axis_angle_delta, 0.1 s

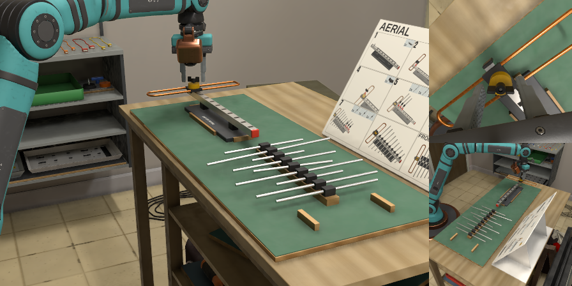R 778 417 95, 0 0 -100, 88 -47 0, 44. Base. Camera 145 -1099 502, 39 85 -35, 91 -42 -3

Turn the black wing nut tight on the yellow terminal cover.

position: -0.1 0.0 0.1; rotation: 0.00 0.00 1.00 38.7
base: 0.0 0.0 0.0
